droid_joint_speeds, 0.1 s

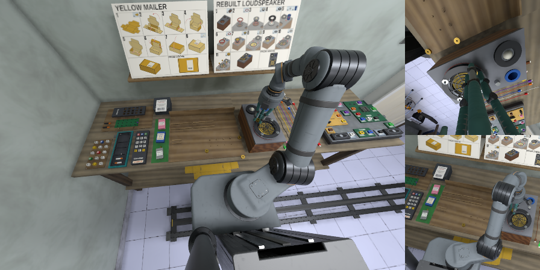R joints 66 -55 26 106 -15 57 -135, 466 -212 992, -1 0 -100, 95 32 -1, 24. Torso joints 795. Base. Camera 8 162 1614, 52 -5 -85, -10 -100 0

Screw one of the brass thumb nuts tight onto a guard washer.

[-0.16, 0.17, -0.05, 0.09, -0.02, -0.05, 2.10, 0.88, 0.000, 0.000, 0.000, 0.00]
